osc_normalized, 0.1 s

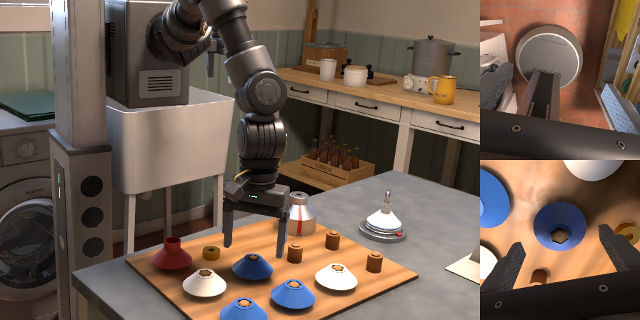R 0 -712 73, 0 -1 -100, -64 77 0, 91. L 316 -17 263, 0 0 -100, 0 -100 0, 110. Base. Camera -537 -1473 536, 52 80 -30, 85 -53 6

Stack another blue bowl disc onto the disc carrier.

[0.001, 0.000, -0.055, 0.000, 0.000, 0.000, -0.66, 0.000, 0.000, 0.000, 0.000, 0.000, 0.000, -1.00, 0.000, 0.000, 0.000]
